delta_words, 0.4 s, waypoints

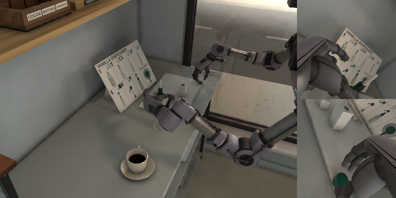R 340 865 1488, 0 100 0, -95 0 -31, 39, tips 15 20 124, 23 74 126, 5 73 125, -11 40 66, -27 38 60. L 37 661 1004, 28 17 94, 96 0 -29, 58, tips 15 4 124, 25 -94 126, 5 -43 74, -11 -40 66, -27 -38 60. Base. Camera 1694, 0 57 82, 100 0 0

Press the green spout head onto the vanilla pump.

R down 14 away 1 tipaway 0 close 1t500500501i500499500m500499500r500500500l500500500 L right 1 close 4t500497500i500503500m500500499r500500500l500500500 B500500500
